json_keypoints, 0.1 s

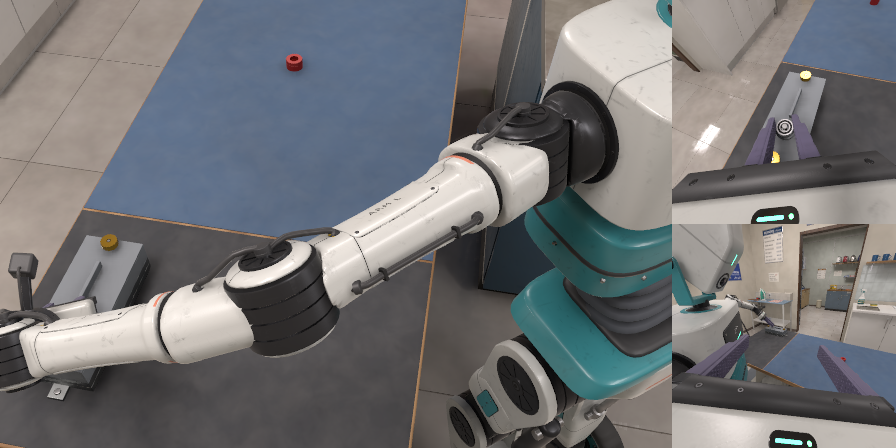R 275 -197 428, 16 97 -19, 97 -19 -16, 128. L 307 759 90, 68 -13 -72, -20 -98 0, 30. Base. Camera -312 654 883, 57 -29 -77, -46 -89 0
{"right": {"points": [256.6, -313.2, 451.1, 203.8, -183.0, 440.1, 347.1, -211.0, 416.0]}, "left": {"points": [225.5, 774.7, 177.0, 301.8, 734.2, 90.1, 311.6, 783.3, 90.2]}, "base": [0.0, 0.0, 0.000]}

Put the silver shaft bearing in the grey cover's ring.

{"right": {"points": [256.5, -313.1, 451.1, 203.7, -182.8, 440.1, 347.0, -210.8, 416.0]}, "left": {"points": [224.4, 774.1, 176.1, 303.4, 748.5, 89.0, 307.3, 768.1, 89.1]}, "base": [0.0, 0.1, 0.000]}
